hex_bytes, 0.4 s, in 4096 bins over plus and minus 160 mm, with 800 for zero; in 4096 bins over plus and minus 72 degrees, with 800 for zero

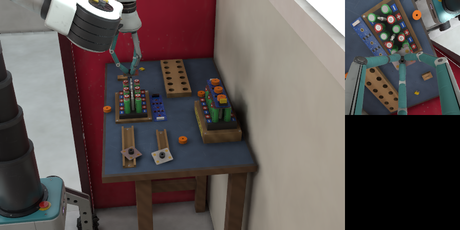R -142 688 1329, -1 100 2, -61 -2 79, 11, tips 0 -11 199, 9 5 199, -12 6 199. Camera 804, 0 55 84, 100 1 0

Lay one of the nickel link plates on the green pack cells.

8067F58BA7F77FD7ECFFF800800800800800800800800800
